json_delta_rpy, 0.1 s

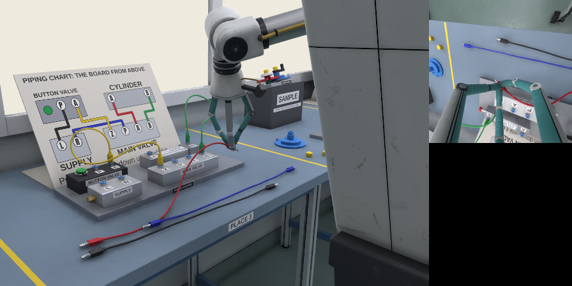R 596 -386 902, 20 -28 -94, 31 93 -21, 1, tips 0 -3 194, 9 1 197, -9 1 197. Base. Camera -70 268 1187, 71 -64 -29, -67 -75 1

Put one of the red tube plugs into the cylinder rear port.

{"arm": {"position": {"x": 6.5, "y": 7.0, "z": 2.7}, "rotation": {"roll": 2.8, "pitch": -1.8, "yaw": -2.7}, "grip": 0.08}}
